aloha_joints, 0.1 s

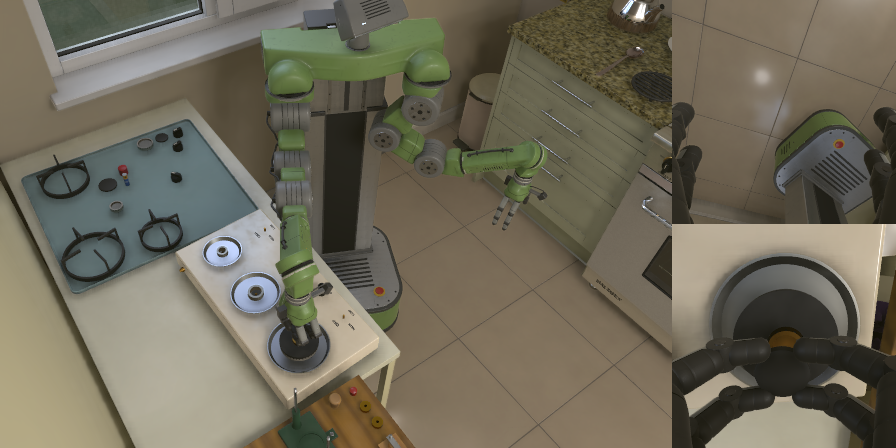R joints 6 62 32 21 117 151 87, 687 -262 940, 1 0 -100, 92 40 1, 14, tips 19 -16 129, 18 14 129, -18 13 129, -18 -15 129. L joints 65 -35 86 63 61 -150 128, 228 515 750, -1 0 -100, 66 -75 0, 126, tips 18 74 147, 18 -74 147, -18 -74 147, -18 74 147. Torso joints 544. Base. Camera 1468 -354 2235, -64 14 -75, 18 98 3
[1.137, -0.618, 1.498, 1.101, 1.071, -2.613, 2.234, 1.00, 0.018, 0.074, 0.147, 0.018, -0.074, 0.147, -0.018, -0.074, 0.147, -0.018, 0.074, 0.147, 0.106, 1.078, 0.567, 0.358, 2.038, 2.643, 1.522, 0.11, 0.019, -0.016, 0.129, 0.018, 0.014, 0.129, -0.018, 0.013, 0.129, -0.018, -0.015, 0.129, 0.544, 0.000, 0.000, 0.000]

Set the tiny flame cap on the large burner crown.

[1.137, -0.619, 1.498, 1.101, 1.071, -2.613, 2.234, 1.00, 0.018, 0.074, 0.147, 0.018, -0.074, 0.147, -0.018, -0.074, 0.147, -0.018, 0.074, 0.147, 0.107, 1.075, 0.572, 0.356, 2.037, 2.645, 1.518, 0.00, 0.019, -0.011, 0.126, 0.018, 0.004, 0.124, -0.018, 0.003, 0.124, -0.018, -0.002, 0.122, 0.544, 0.000, 0.000, 0.000]
